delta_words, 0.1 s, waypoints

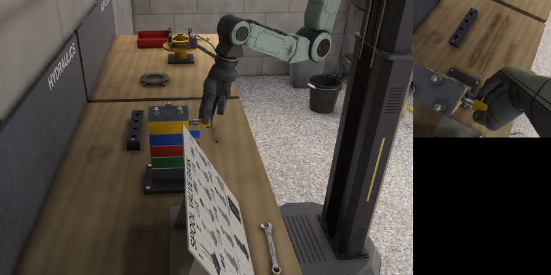R 1 532 1017, -20 74 -64, -6 64 77, 18, tips 20 37 148, 31 73 150, 9 73 149, -14 52 67. Base. Camera 733, 0 50 87, 100 -1 0

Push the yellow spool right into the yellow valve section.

R left 22 near 3 tipaway 0 close 14t504524492i498485495m499491497r500499501 B500500501
